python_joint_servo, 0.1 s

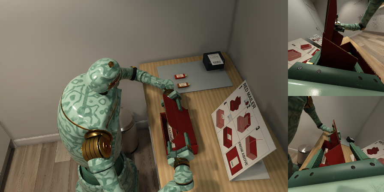R joints 37 41 -12 112 -79 83 -119, 464 -138 189, -4 100 -6, 81 7 59, 85. L joints 36 49 -34 118 -63 46 -124, 462 78 134, 13 -99 0, -77 -11 -63, 69. Torso joints 195. Base. Camera 399 -860 1225, -7 70 -71, 100 1 -8
right.servo_j([0.644, 0.722, -0.216, 1.957, -1.373, 1.457, -2.069])
right.gripper.move(0.085)
left.servo_j([0.622, 0.856, -0.599, 2.061, -1.091, 0.804, -2.160])
left.gripper.move(0.069)
torso.move(0.195)
base.move(0.000, 0.000, 0.000)

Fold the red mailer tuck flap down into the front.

right.servo_j([0.800, 0.781, -0.272, 1.976, -1.455, 1.453, -1.856])
right.gripper.move(0.083)
left.servo_j([0.624, 0.859, -0.601, 2.064, -1.097, 0.798, -2.157])
left.gripper.move(0.059)
